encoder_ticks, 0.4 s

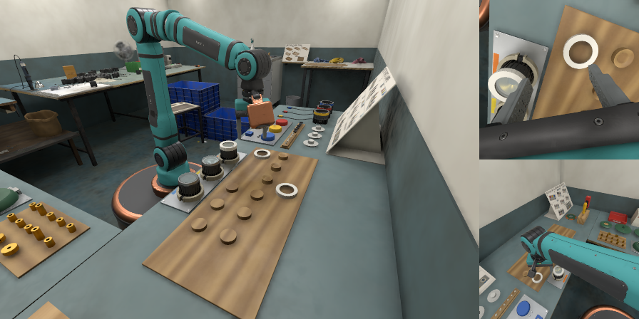R joints 31 -4 111 0 73 47, 523 -278 87, -1 0 -100, 98 21 -1, 76. Camera 586 -986 391, -13 86 -49, 99 14 -2
2399,2000,3315,2045,2880,2584,76

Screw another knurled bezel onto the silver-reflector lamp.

2369,2034,3324,2048,2833,2012,76
